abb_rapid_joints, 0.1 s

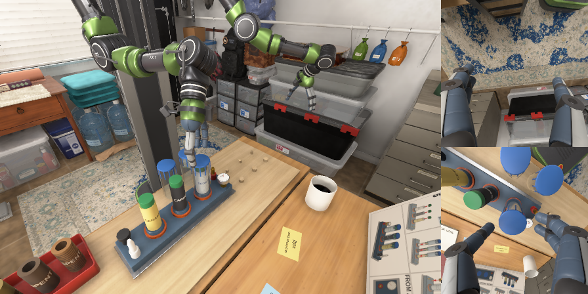R joints -23 22 79 -36 -82 -115, 612 -63 1050, 0 0 -100, -74 67 0, 68, tips 0 -43 146, 12 42 147, -12 42 147. L joints 41 33 46 -27 -110 -43, 442 593 970, 0 0 -100, -100 0 0, 126, tips 0 75 145, 12 -74 147, -12 -74 147. Torso joints 838. Base. Camera 1014 -248 1383, -68 44 -59, 55 84 -1
T_ROB_R: MoveAbsJ [-23.1,21.7,78.5,-36.1,-82.5,-115.3], vmax, fine, tool0;
T_ROB_R: g_MoveTo 67.9;
T_ROB_R: Set_thumb [0.0,-43.2,145.8];
T_ROB_R: Set_index [11.5,42.0,146.5];
T_ROB_R: Set_middle [-11.5,41.6,146.8];
T_ROB_L: MoveAbsJ [40.8,33.4,46.4,-26.5,-110.0,-43.2], vmax, fine, tool0;
T_ROB_L: g_MoveTo 126.1;
T_ROB_L: Set_thumb [0.0,75.2,145.4];
T_ROB_L: Set_index [11.5,-74.1,146.5];
T_ROB_L: Set_middle [-11.5,-74.1,146.5];
Set_torso [837.5];
Set_base [0.0,0.0,0.0];

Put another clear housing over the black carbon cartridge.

T_ROB_R: MoveAbsJ [-25.7,15.1,88.7,-36.6,-87.0,-115.4], vmax, fine, tool0;
T_ROB_R: g_MoveTo 68.4;
T_ROB_R: Set_thumb [0.0,-43.5,145.8];
T_ROB_R: Set_index [11.5,41.9,146.5];
T_ROB_R: Set_middle [-11.5,41.5,146.8];
T_ROB_L: MoveAbsJ [40.8,33.2,46.7,-26.5,-110.1,-43.3], vmax, fine, tool0;
Set_base [0.1,0.1,0.0];
